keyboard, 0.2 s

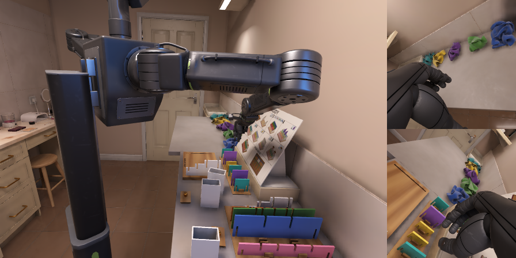R 212 286 792, 1 100 8, -2 -8 100, 13, tips 13 26 104, 20 52 106, 5 52 106, -8 34 55, -18 33 50. L -219 80 1171, 0 100 0, -79 0 -61, 81, tips 13 10 103, 18 -89 104, 3 -89 105, -11 -90 102, -24 -88 86. Base. Camera 497, 1 30 95, 100 -4 0

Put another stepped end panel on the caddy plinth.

R> d17 f2 s43 x1
